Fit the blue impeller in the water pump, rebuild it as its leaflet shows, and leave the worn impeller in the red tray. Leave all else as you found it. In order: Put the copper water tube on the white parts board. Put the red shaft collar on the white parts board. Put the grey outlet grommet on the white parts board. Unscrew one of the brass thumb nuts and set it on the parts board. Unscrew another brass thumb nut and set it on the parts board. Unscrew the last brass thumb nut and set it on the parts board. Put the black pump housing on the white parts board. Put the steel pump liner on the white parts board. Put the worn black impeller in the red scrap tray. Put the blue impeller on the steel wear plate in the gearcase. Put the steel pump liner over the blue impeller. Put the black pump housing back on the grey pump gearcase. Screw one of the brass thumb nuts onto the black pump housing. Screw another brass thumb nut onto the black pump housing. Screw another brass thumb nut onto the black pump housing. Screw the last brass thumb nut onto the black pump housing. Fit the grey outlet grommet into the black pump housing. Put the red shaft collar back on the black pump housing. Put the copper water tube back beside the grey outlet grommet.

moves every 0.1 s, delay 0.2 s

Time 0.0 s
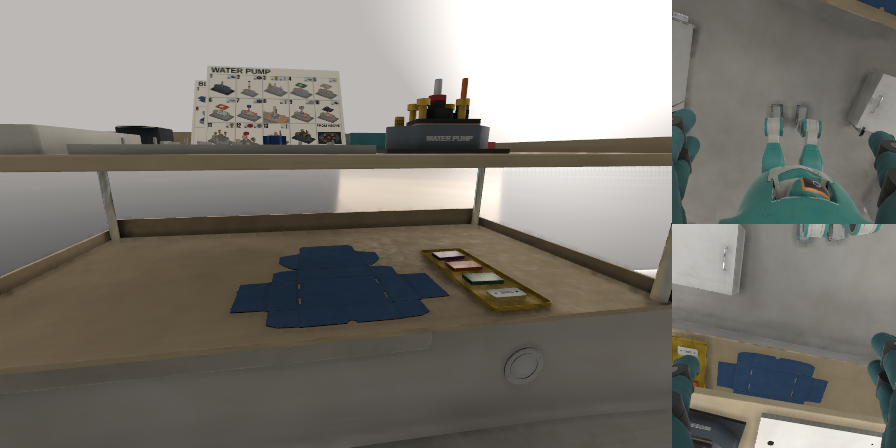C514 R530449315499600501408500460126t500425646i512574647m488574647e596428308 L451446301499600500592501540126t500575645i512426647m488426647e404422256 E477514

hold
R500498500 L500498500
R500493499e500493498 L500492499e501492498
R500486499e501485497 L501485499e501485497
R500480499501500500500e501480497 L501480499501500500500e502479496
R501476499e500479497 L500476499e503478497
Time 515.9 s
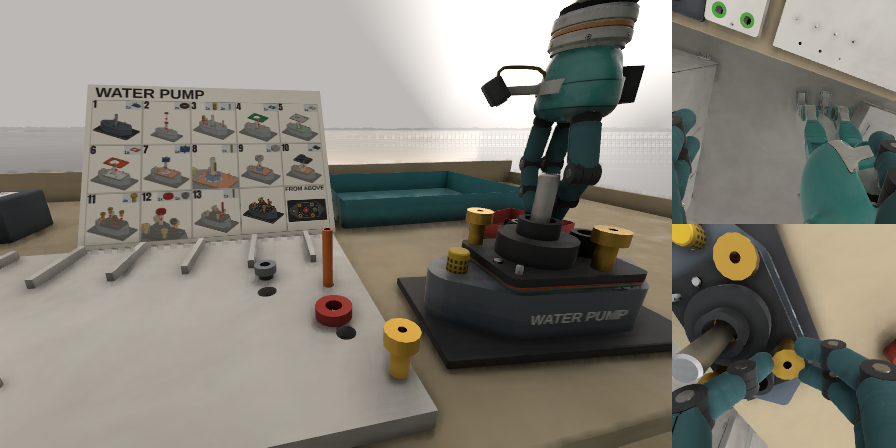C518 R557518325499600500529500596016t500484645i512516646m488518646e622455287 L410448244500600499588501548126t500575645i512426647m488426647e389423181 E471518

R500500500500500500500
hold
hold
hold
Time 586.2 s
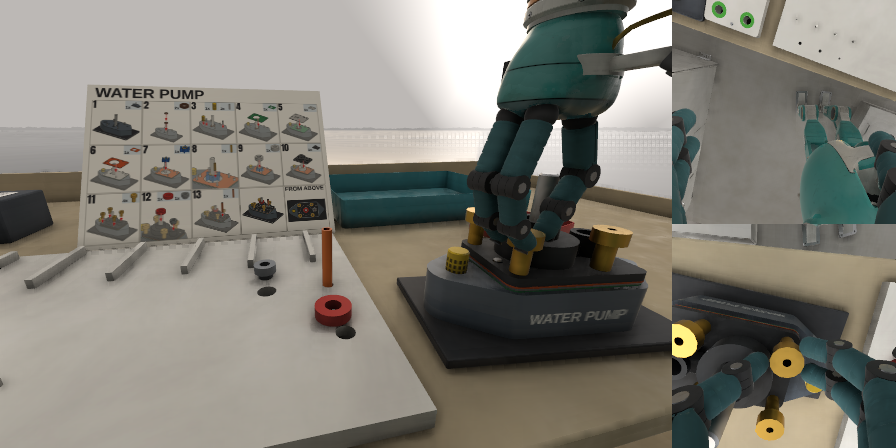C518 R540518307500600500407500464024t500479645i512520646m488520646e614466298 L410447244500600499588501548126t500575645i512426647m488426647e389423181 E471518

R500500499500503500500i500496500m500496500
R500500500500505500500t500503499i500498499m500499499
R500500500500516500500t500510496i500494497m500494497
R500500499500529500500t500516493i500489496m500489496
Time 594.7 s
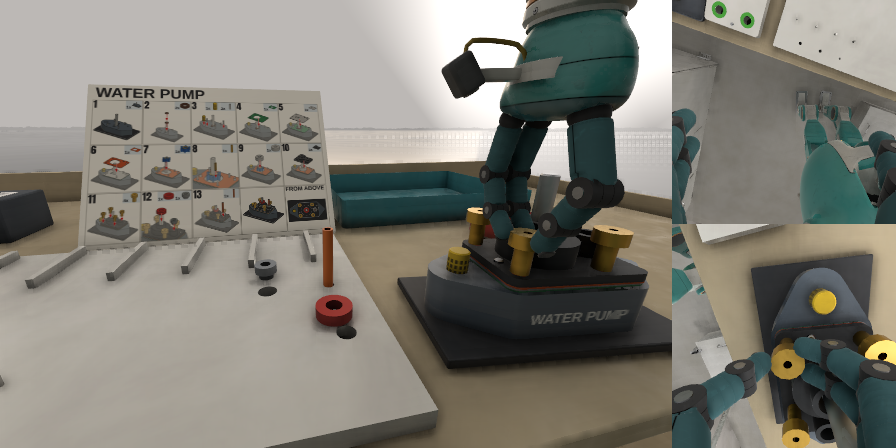C518 R539518306500600500488500599020t500482645i512516646m488521647e614465299 L410448244500600499588501548126t500575645i512426647m488426647e389423181 E471518

R500500501499442501500i500498499
R500500501499442500500i500496499m500499500
R501500501500442500500
R500500501500441501500i500497499
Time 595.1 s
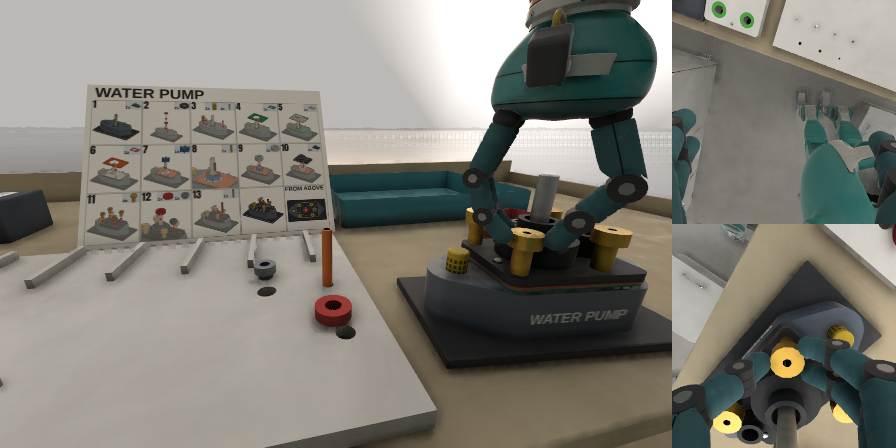C518 R540518306500600500411500546021t500481645i512518646m488520646e614466298 L410447244500600499588501548126t500575645i512426647m488426647e389423181 E471518

R500500501499441500500t500500499
R500500501500457500500
R500500501500481500500i500497499
hold
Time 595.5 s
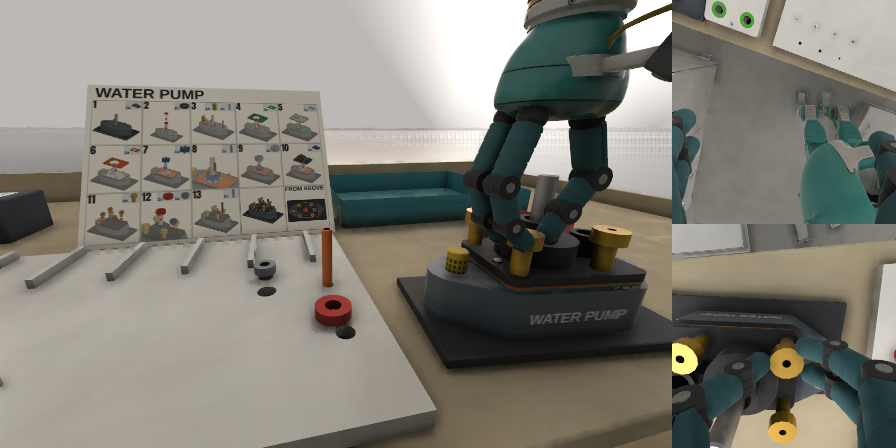C518 R540518306500600500404500473020t500481645i512517645m488520647e614468299 L410447244500600499588501548126t500575645i512426647m488426647e389423182 E471518

hold
R500500500500501500500t500503501i500501501m500495500
R501500500500502500500i500502501
R501500500500503500500t500498501m500499500
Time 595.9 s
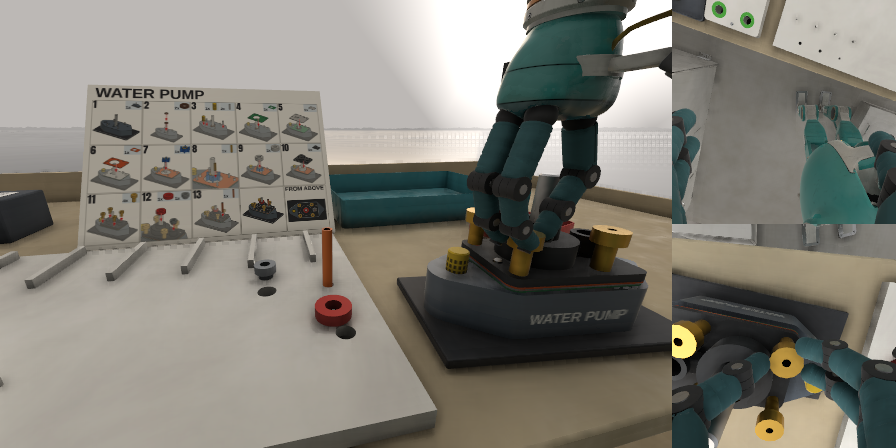C518 R540518306500600500406500465020t500481644i512517645m488520647e614468299 L410447244500600499588501548126t500575645i512426647m488426647e389423181 E471518

R500500499500506500500t500504498i500495498m500496498
R500500499500516500500t500510495i500491497m500491496
R500500500500529500500t500507497i500494498m500493497
R500500499501543500500t500508497i500495499m500493498
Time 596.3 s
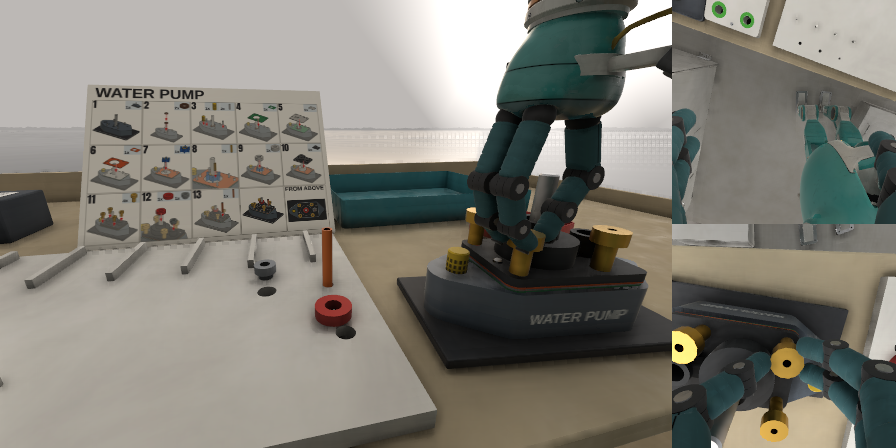C518 R540518306500600500403500478017t500483644i512516645m488518646e614468298 L410448244500600499588501548126t500575645i512426647m488426647e389423182 E471518

R500499499501554500500t500508497i500495499m500493498
R500499500501557500500t500510496i500495498m500491497
R500500502501558499500t500510495i500496498m500487495
R501500504501560499500t500511496m500483494
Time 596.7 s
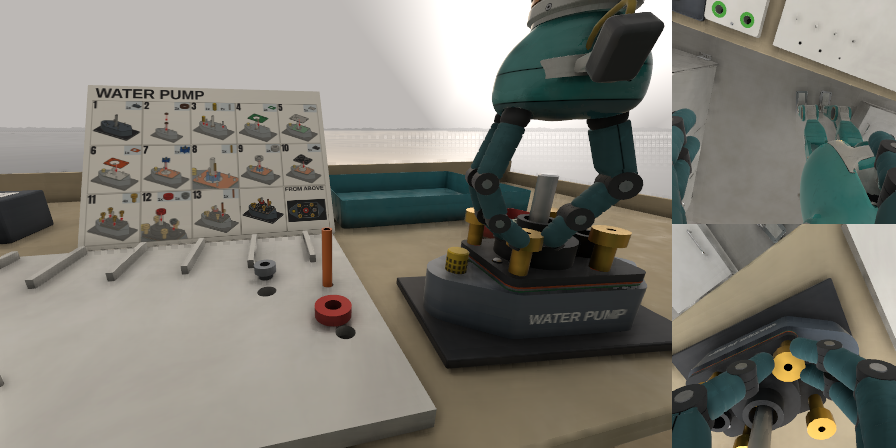C518 R540518305500600500408500540014t500485644i512512645m488520647e614467298 L410447244500600499588501548126t500575645i512426647m488426647e389423182 E471518

R502500504500557500500m500481493
R502500503500543500500t500512495i500497499
R503500502500529499500t500512495m500482494
R504500502501522499500t500512495i500499500m500481493
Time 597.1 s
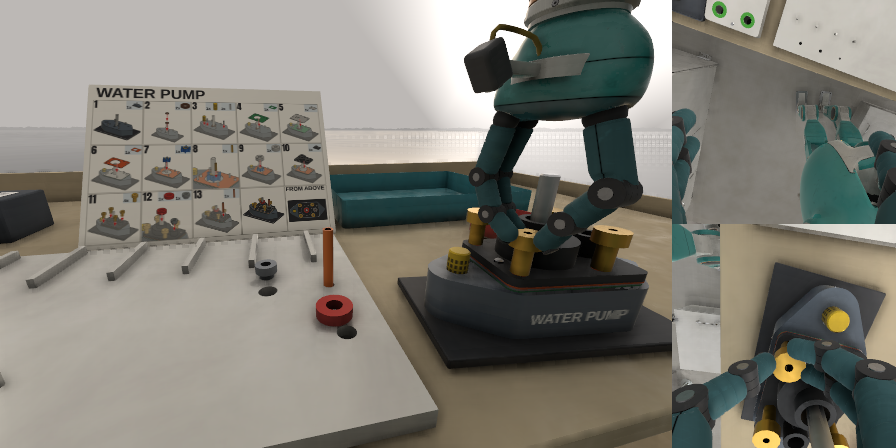C518 R539518305499600500473500596011t500486644i512509643m488520646e614466299 L410448244500600499588500548126t500575645i512426647m488426647e389423182 E471518

R501500500500500500500
Rt500513495i500503502m500479493
hold
Ri500500501
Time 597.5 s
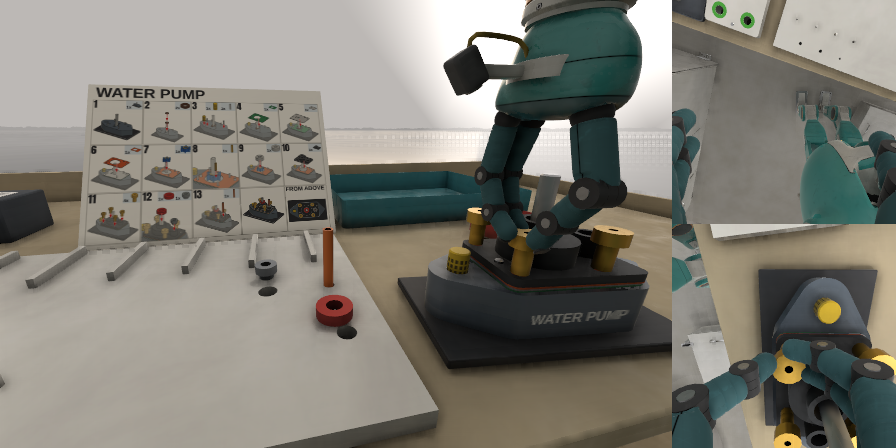C518 R538518305499600500482500598011t500486644i512508643m488520647e614466299 L410448244500600499588501548126t500575645i512426647m488426647e389423182 E471518

hold
Rt500512495
Rt500506498m500490497
Rt500500499m500501500
Rt500499500i500502500m500502500
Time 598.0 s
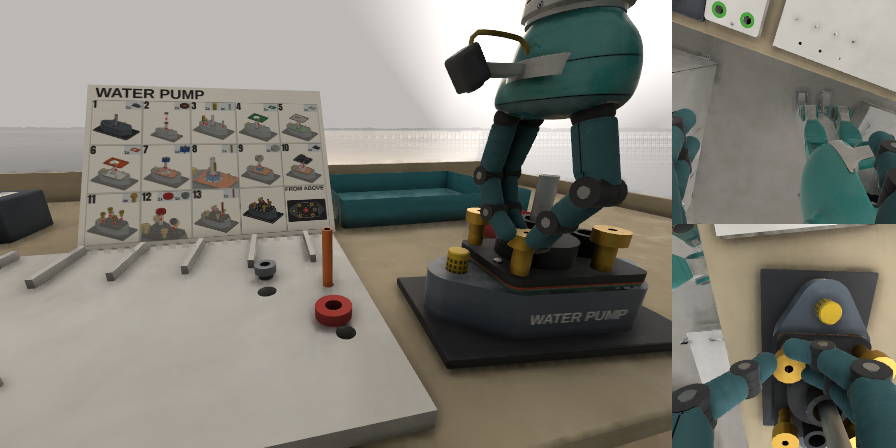C518 R538518305499600500482500598012t500485644i512508644m488521647e613466299 L410448244500600499588501548126t500575645i512426647m488426647e389423181 E471518

Rt500497500i500504500m500503500
Rt500497500i500505500m500503500
Rt500494500i500512501m500504499
Rt500494501i500515503m500501500
Ri500516503m500499499
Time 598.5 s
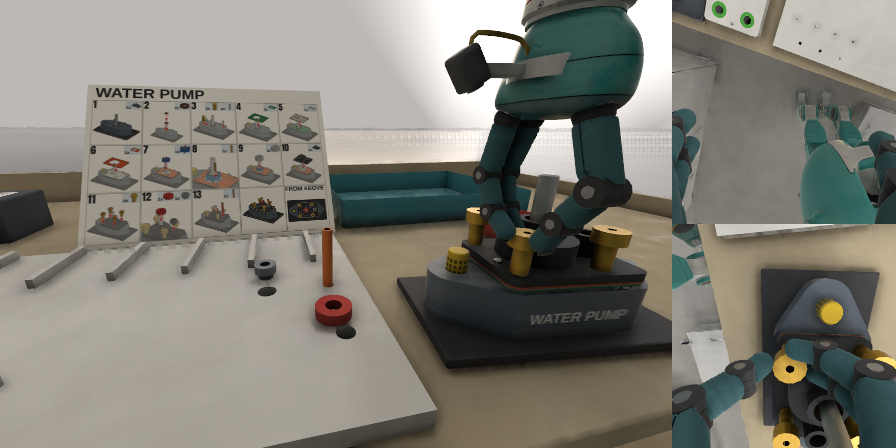C518 R538518305499600499482500598020t500481644i512511643m488525647e613466299 L410448244500600499588501548126t500575645i512426647m488426647e389423182 E471518

Rt500497501i500510502m500498500
Ri500502501
Ri500498500
Rm500499500
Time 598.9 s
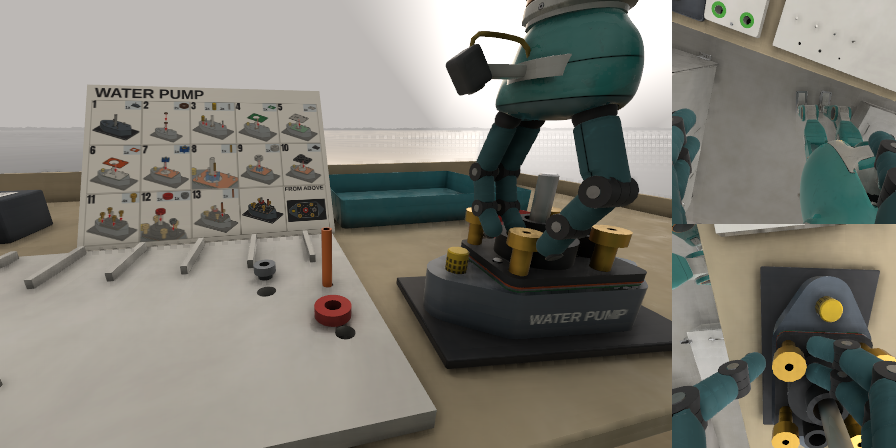C518 R538518305499600500482500598031t500477645i512526647m488524647e613466299 L410447244500600499588501548126t500575645i512426647m488426647e389423181 E471518

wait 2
R498489501t500501500m500499500
R492479503500498500500t500500501i500499500
R475481510501489501500t500500501
R458488517501479502500t500499500
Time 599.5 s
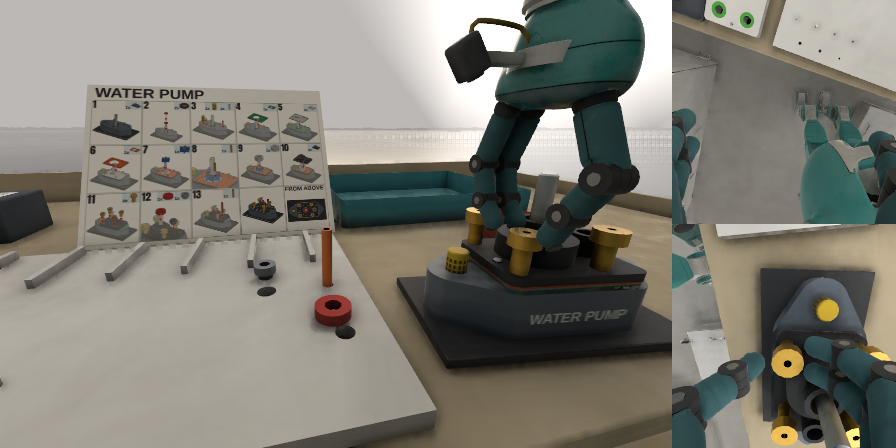C518 R538515306499600500482500598029t500477645i512524646m488523647e613466299 L410447244500600499588501548126t500575645i512426647m488426647e389423181 E471518

R451495519501469502500e453511529
R451500519502461503500e456506522
R454502518503458504500e460510517
R455505517503458505500
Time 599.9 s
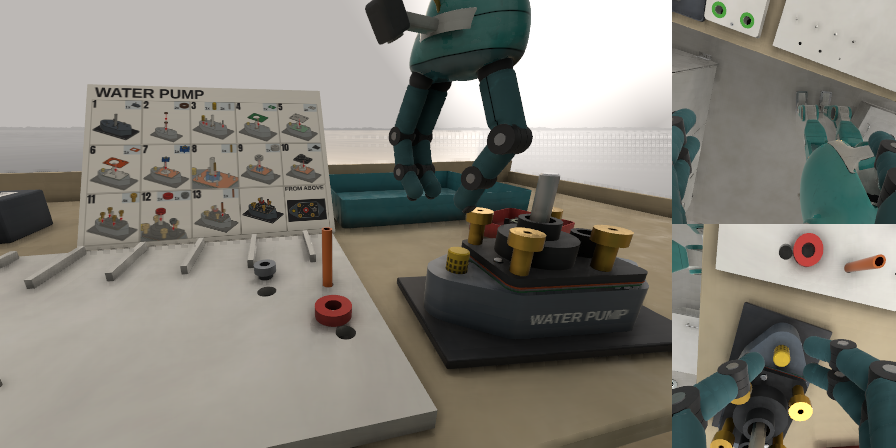C518 R520510312496600500447498585029t500476646i512523646m488522647e597471310 L410447244500600499588501548126t500575645i512426647m488426647e389423181 E471518

R457507517503458504500
R457509517503458504500
R455513517503458504500
R455518517503460504500
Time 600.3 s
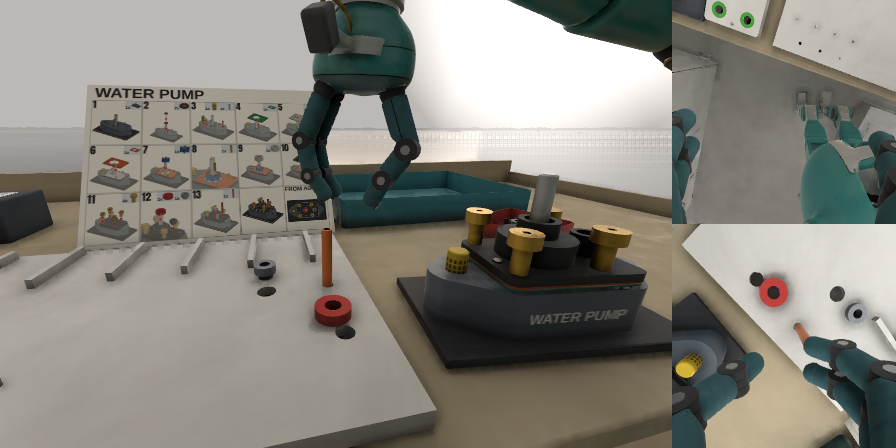C518 R500512320491600500407492535030t500476646i512523646m488522647e579476317 L410447244500600499588501548126t500575645i512426647m488426647e389423181 E471518

R461525515502470504500
R470530512502481503500
R484527507501491501500
R495520502
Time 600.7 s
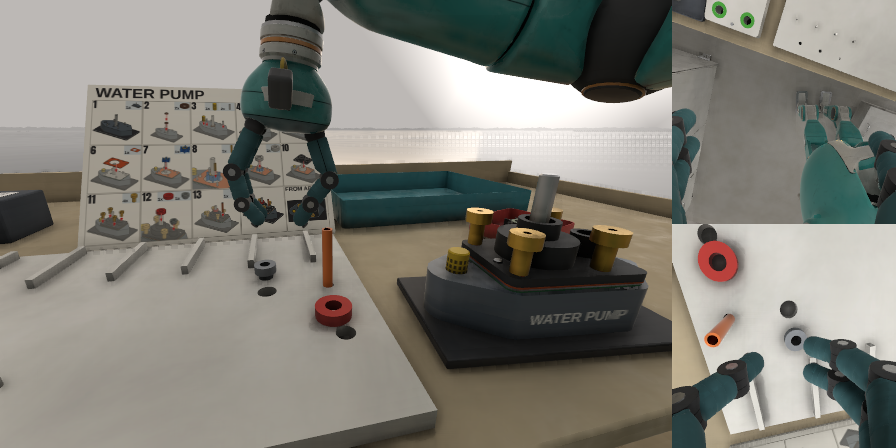C518 R481522327487599497402487484030t500476646i512523646m488522647e563481318 L410448244500600499588501548126t500575645i512426647m488426647e389423181 E471518

R500511500
hold
R500500500
hold
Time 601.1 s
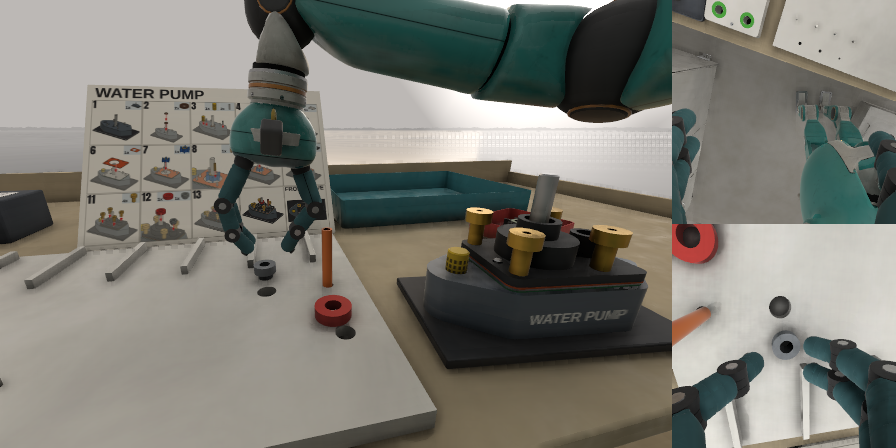C518 R479529328487599497403486479030t500476646i512523646m488522647e559486318 L410447244500600499588501548126t500575645i512426647m488426647e389423181 E471518

R500501500
R499506499
R498510499501500501500
R498512499
R499511499500500500500
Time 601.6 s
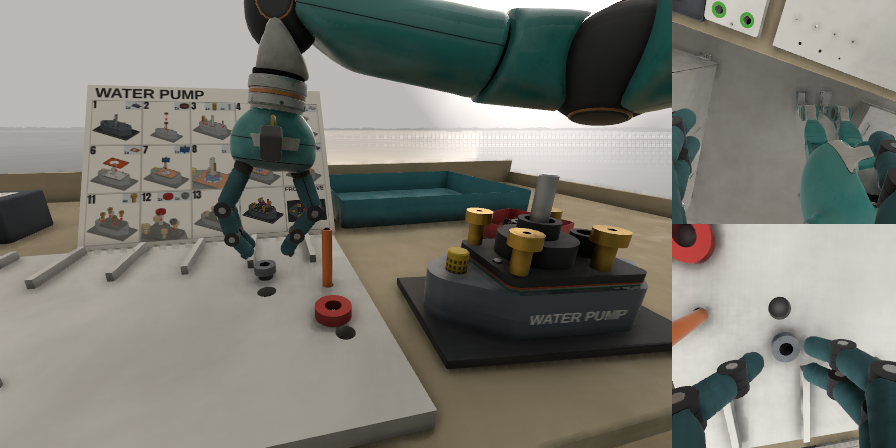C518 R478531328487599497403486479030t500476646i512523646m488522647e559486318 L410448244500600499588501548126t500575645i512426647m488426647e389423181 E471518

R500510499
R500509500
hold
hold
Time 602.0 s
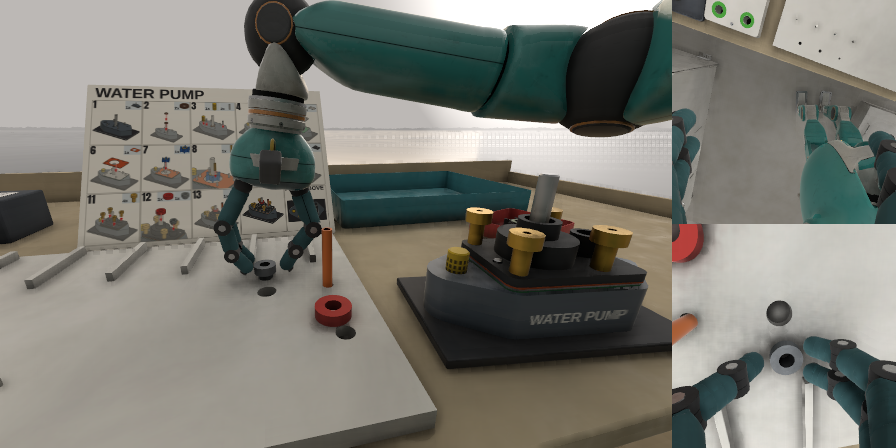C518 R478535327486599497403486479030t500476646i512523646m488522647e559489317 L410448244500600499588501548126t500575645i512426647m488426647e389423181 E471518

R500500500
hold
Rt500504500i500496500m500495500
Rt500505500
Rt500505500i500495500m500494500
Rt500505500i500495500m500495500
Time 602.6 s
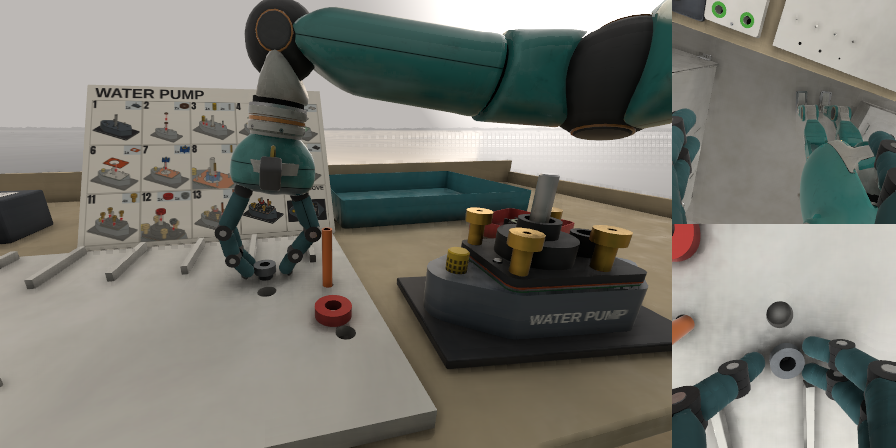C518 R478536328486599497403486479024t500479646i512520646m488519647e559489317 L410448244500600499588501548126t500575645i512426647m488426647e389423181 E471518

Rt500502500m500499500
Rt500503499i500499500m500497499
Rt500509496i500495498m500493497
Rt500514494i500491496m500488495
Rt500515494i500489496m500488495
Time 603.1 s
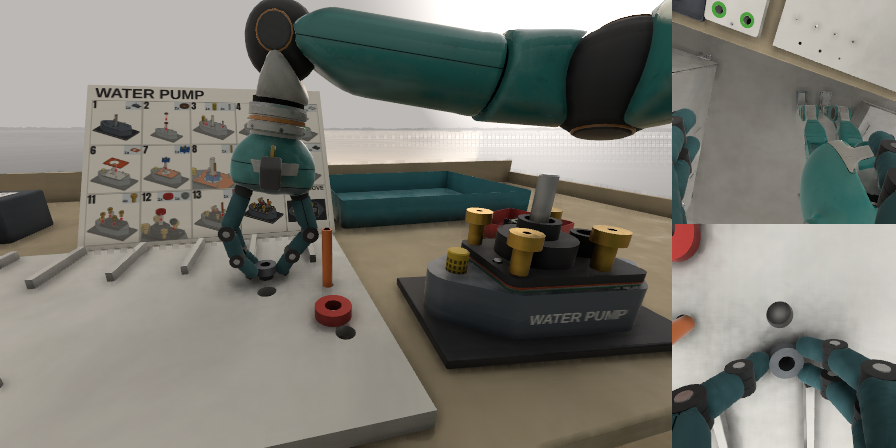C518 R478536327486599497403486479019t500481646i512517647m488517647e559489317 L410448244500600499588501548126t500575645i512426647m488426647e389423181 E471518

Rm500488496
hold
hold
R502489500
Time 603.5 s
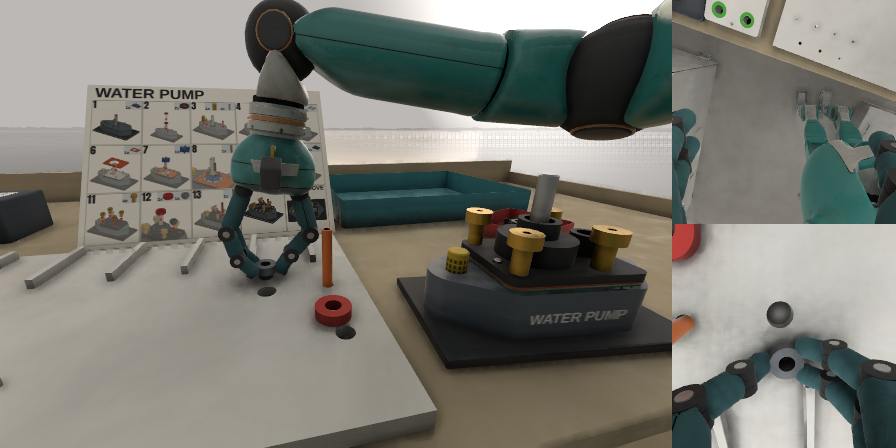C518 R478536327486599497403486479017t500482645i512517646m488516646e560489317 L410448244500600499588501548126t500575645i512426647m488426647e389423181 E471518

R505476500
R513465499
R523460497
R535459496500501500500e531476501
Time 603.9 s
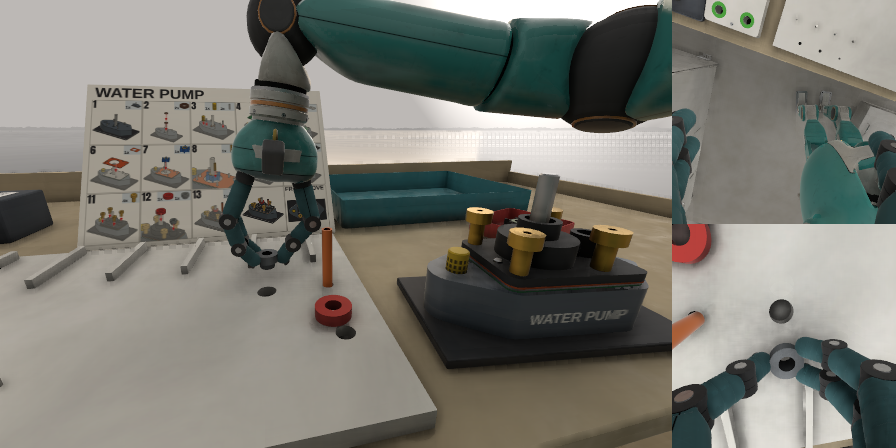C518 R479531327486599497403486479017t500482645i512517646m488516646e560487317 L410447244500600499588501548126t500575645i512426647m488426647e389423181 E471518

R544462495
R550467494499502499500
R553472494499502499500
R555476494500502500500
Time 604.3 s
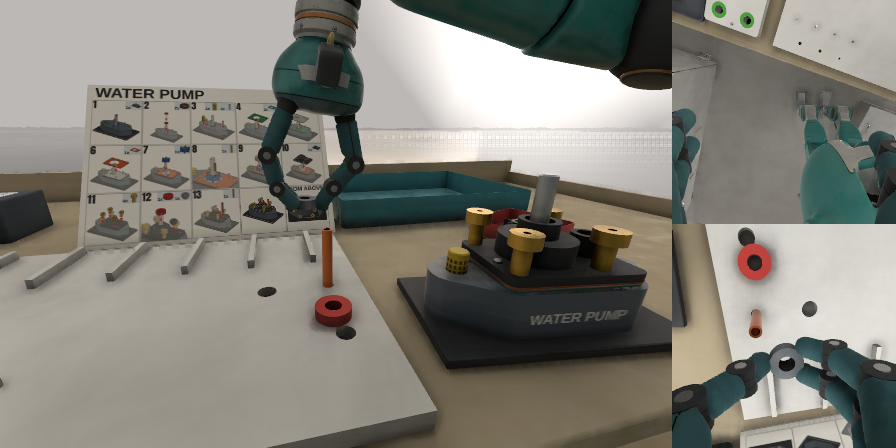C518 R496512325486599498403485480017t500482645i512517646m488516646e578476317 L410448244500600499588500548126t500575645i512426647m488426647e389423181 E471518

R556480494499503499500
R557483493499503499500
R558487493499503499500
R559491493499503499500
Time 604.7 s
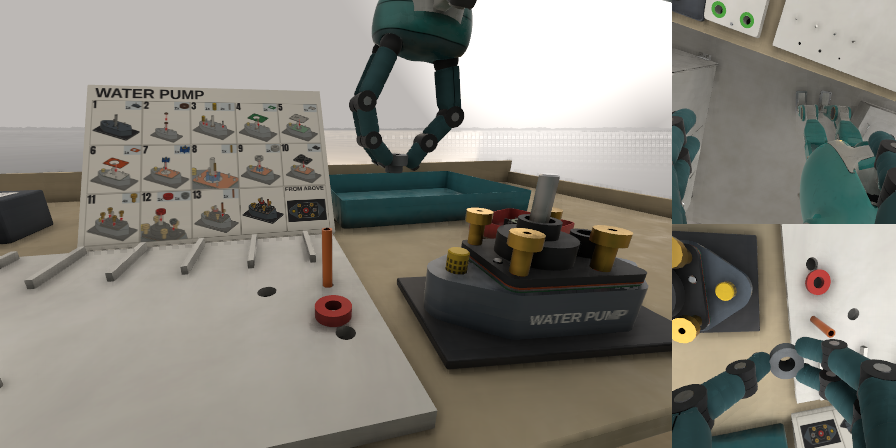C518 R518502323486599498402486484016t500482645i512516646m488516646e596470311 L410448244500600499588500548126t500575645i512426647m488426647e389423181 E471518

R559495493
R554502493500502500500
R549508493500502500500e521434435
R541516494
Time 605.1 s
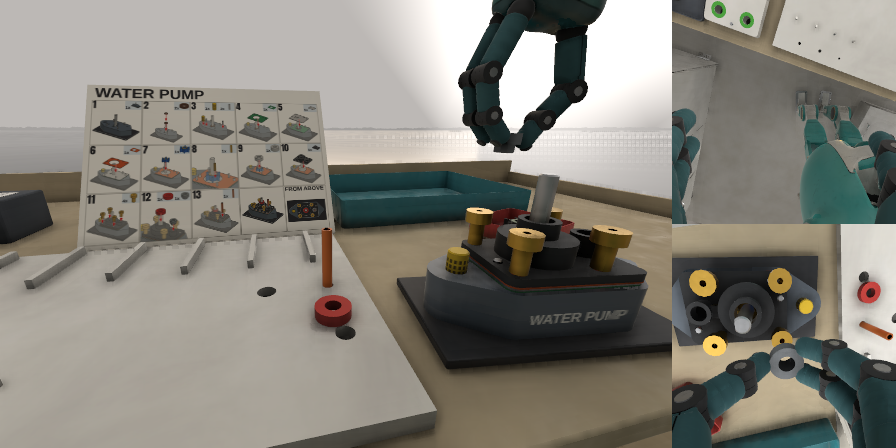C518 R543498320486599498402486488016t500482645i512516646m488516646e619456291 L410448244500600499588500548126t500575645i512426647m488426647e389423181 E471518

R531525497500501500500
R518527499
R508522500
R502513500
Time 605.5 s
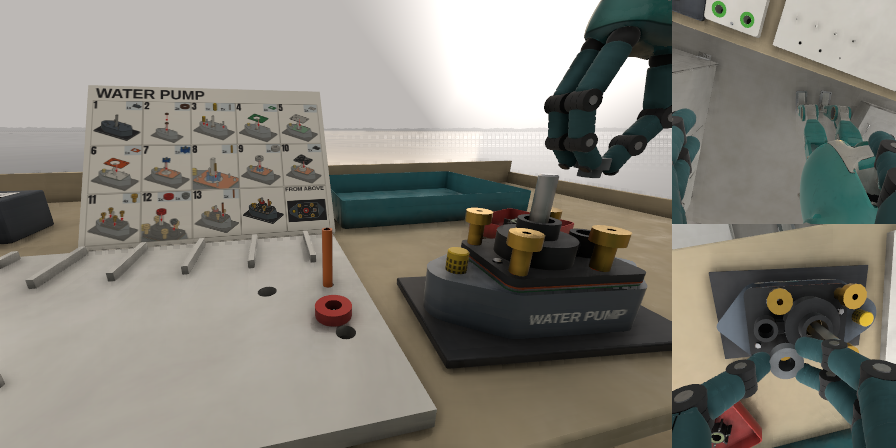C518 R562507318486599499402486490016t500482645i512516646m488516646e624433269 L410448244500600499588500548126t500575645i512426647m488426647e389423182 E471518

hold
R500501499
hold
hold
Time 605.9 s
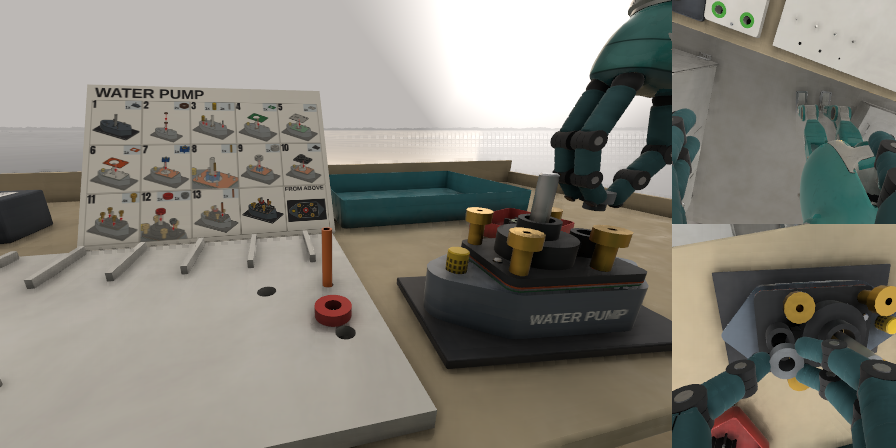C518 R563512318486599499402486490016t500482645i512516646m488516646e624434269 L410447244500600499588501548126t500575645i512426647m488426647e389423181 E471518

R500502500499500502500
R500505500499500506500
R501507500499500509500
R502509500499500511500
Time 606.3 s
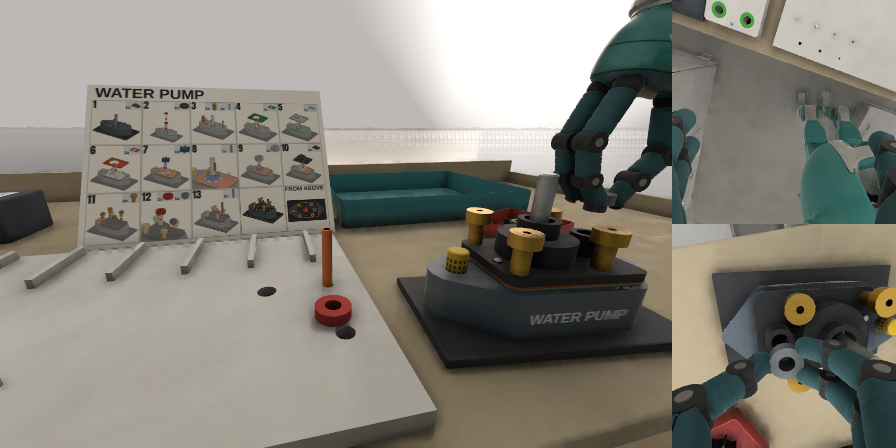C518 R563513318484599498402483490016t500482645i512516646m488516646e624433268 L410447244500600499588501548126t500575645i512426647m488426647e389423181 E471518

R502509500500501510500
R501507500500501507500
R500505499500500504500
R500504500
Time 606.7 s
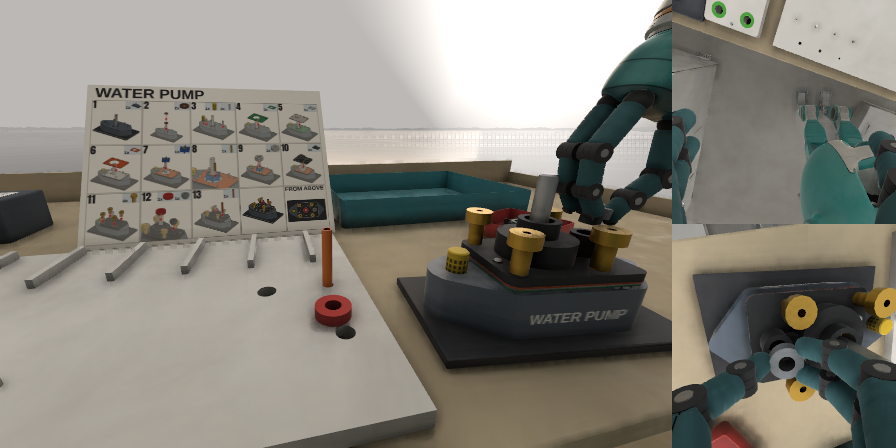C518 R564516318471596498405471491016t500482645i512516646m488516646e625432266 L410447244500600499588501548126t500575645i512426647m488426647e389423181 E471518

R501503500
hold
R501501500500500499500
R502501500500500497500
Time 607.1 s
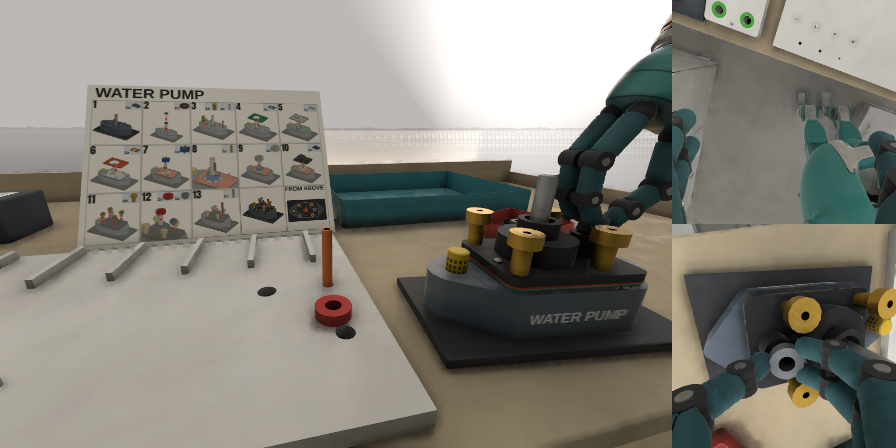C518 R564518318467594498406467491016t500482645i512516646m488516646e625432265 L410447244500600499588501548126t500575645i512426647m488426647e389423181 E471518

R500500500500500494500
R498500500501500490500
R497501499501499489500
R497501499501500490500
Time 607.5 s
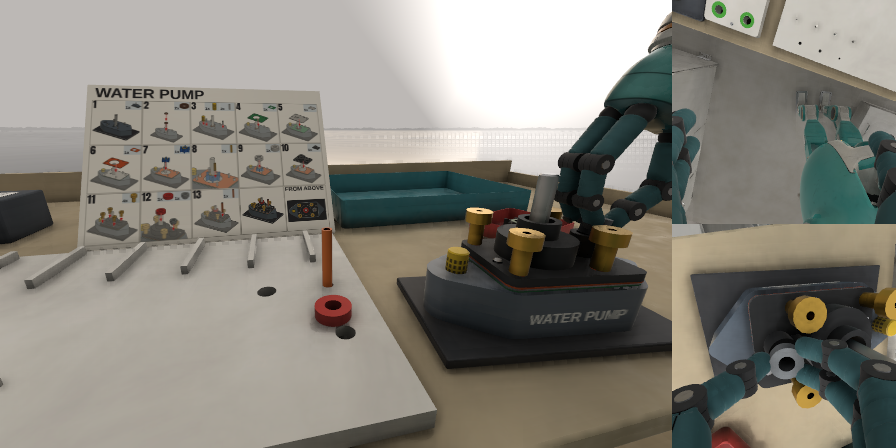C518 R564518318472596498405472491016t500482645i512516646m488516646e625432266 L410447244500600499588501548126t500575645i512426647m488426647e389423181 E471518

R498501500501500493500
R499501500
hold
hold
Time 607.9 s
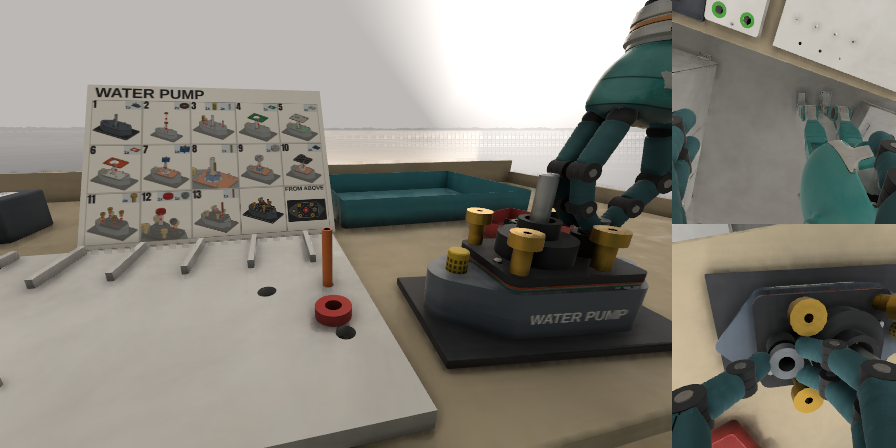C518 R563519318486599499401486490016t500482645i512516646m488516646e624435271 L410447244500600499588501548126t500575645i512426647m488426647e389423181 E471518

R500501500
R500502500
R500503500
R500504500
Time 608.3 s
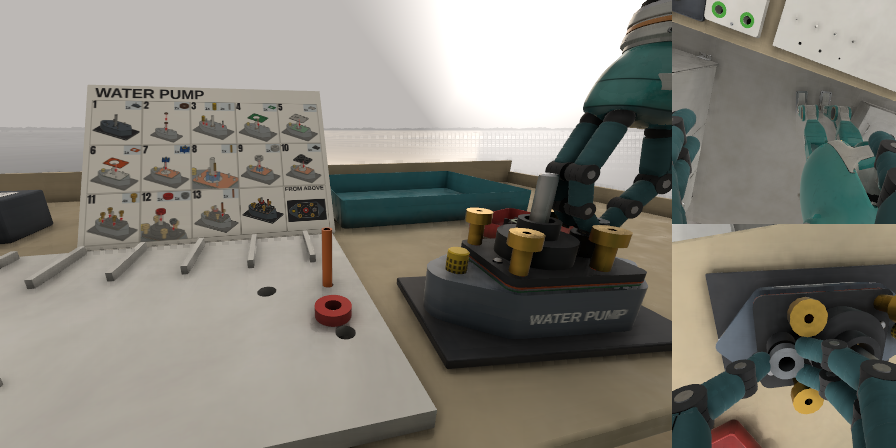C518 R563519318486599499401486490016t500482645i512516646m488516646e624436272 L410447244500600499588501548126t500575645i512426647m488426647e389423181 E471518

R499504500t500510496i500492497m500491497
R499504500
hold
hold
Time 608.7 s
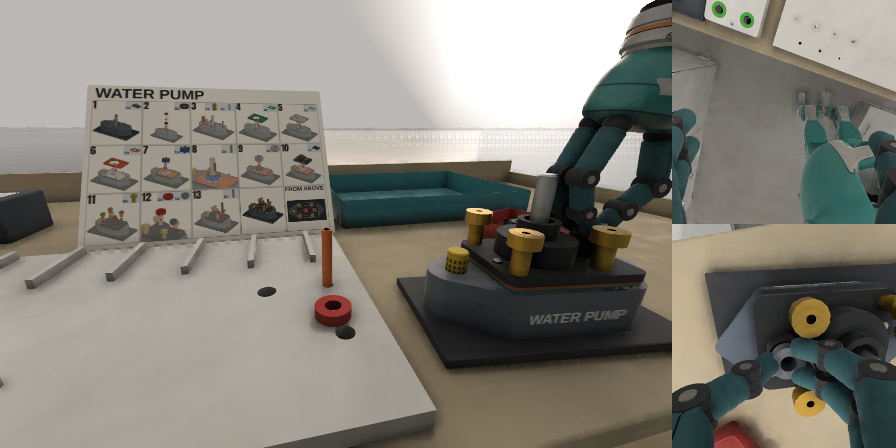C518 R563520318486599500401486490008t500488643i512513645m488512645e624436272 L410447244500600499588501548126t500575645i512426647m488426647e389423181 E471518

R499502500t500505498i500495498m500495498
R500501500t500501500i500499500m500499500
Rt500500499i500501500m500501500
R499500500t500500499i500502500m500502500
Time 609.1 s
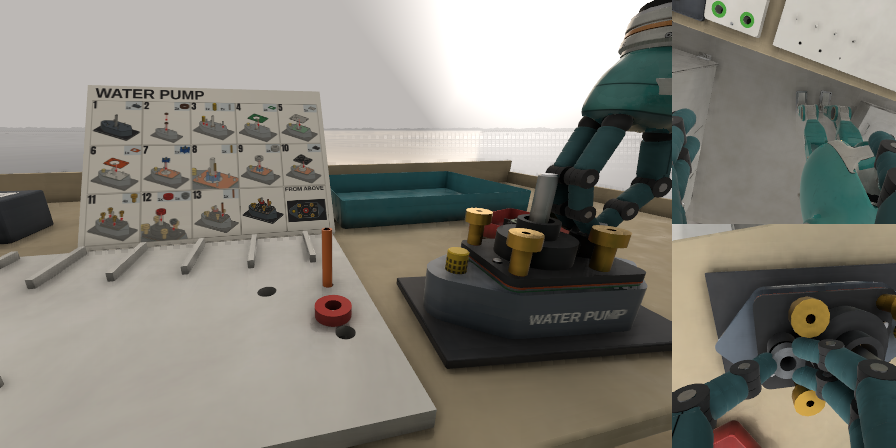C518 R563520318486599499401486490011t500485644i512514645m488513646e624436272 L410448244500600499588501548126t500575645i512426647m488426647e389423182 E471518

Rt500499499i500502499m500503499
Rt500496500i500504499m500505499
Rt500494501i500505500m500506500
Rt500493502i500506501m500506501
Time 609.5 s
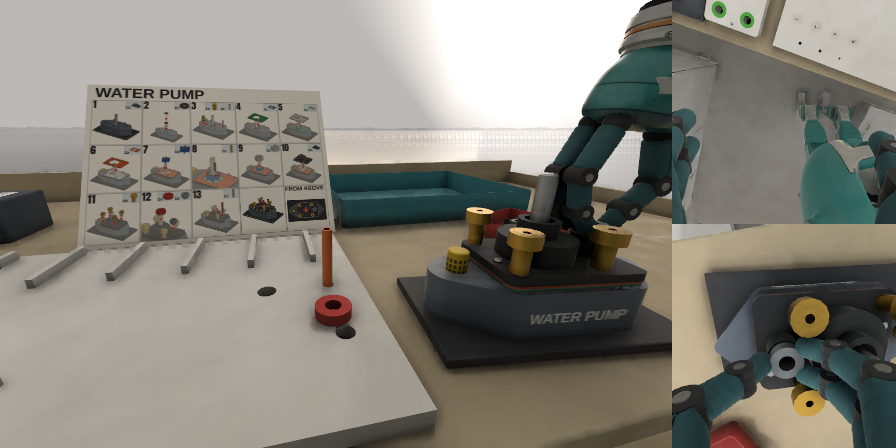C518 R563520318486599499401486490018t500482644i512518646m488517646e624436272 L410447244500600499588501548126t500575645i512426647m488426647e389423182 E471518

R500499500t500497501i500502501m500502501
R501492500t500504499i500497500m500497500
R502484500500500499500t500502500i500498500m500499500
R506483501500500494500t500505499i500497499m500497499
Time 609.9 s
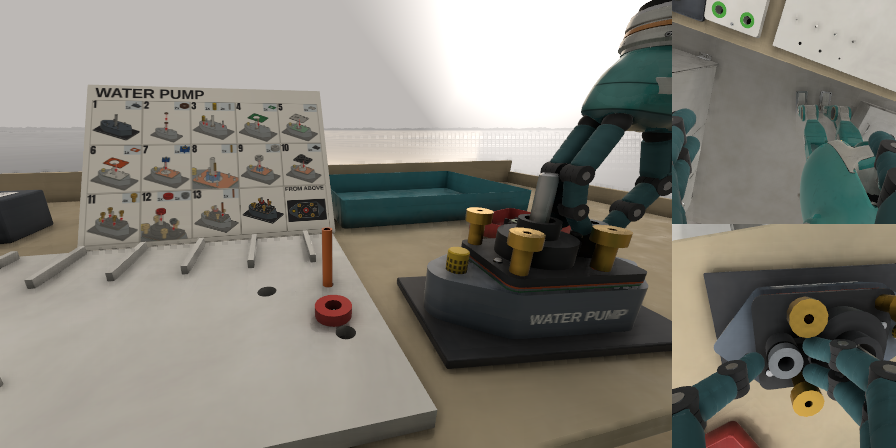C518 R563519318486599499401486490029t500476645i512522646m488522646e624435271 L410447244500600499588501548126t500575645i512426647m488426647e389423181 E471518

R510488502500500489500t500499501i500501501m500501501
R510498502500500490500m500501501
R507506501500500494500
R503506500
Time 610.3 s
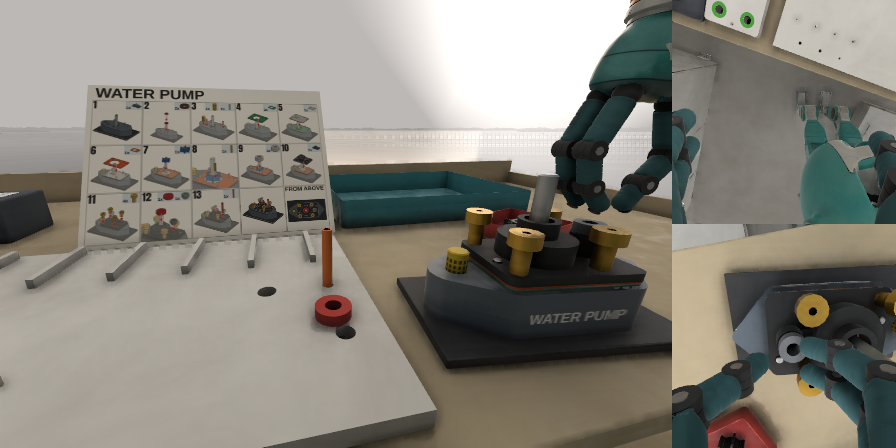C518 R566513318494600500401494490023t500480645i512520646m488520646e624435272 L410447244500600499588501548126t500575645i512426647m488426647e389423182 E471518

hold
hold
hold
R500503500
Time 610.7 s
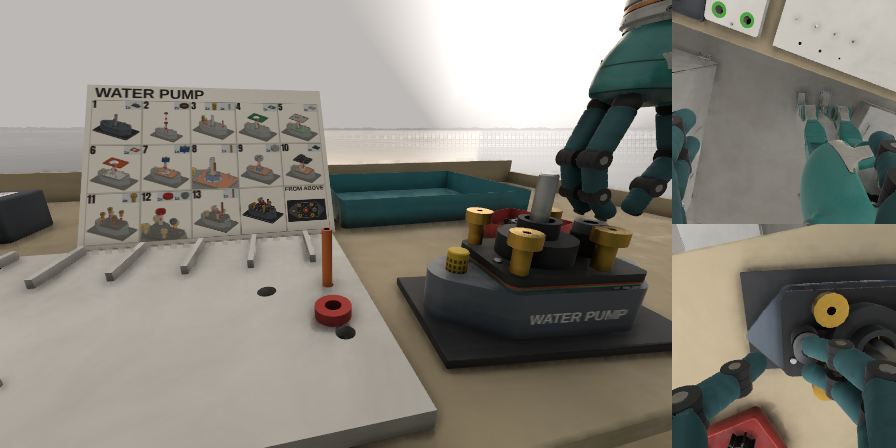C518 R568515318500600500400500490026t500478646i512522647m488521647e624437273 L410447244500600499588501548126t500575645i512426647m488426647e389423181 E471518

R500505499
R500505499
R500504500
hold
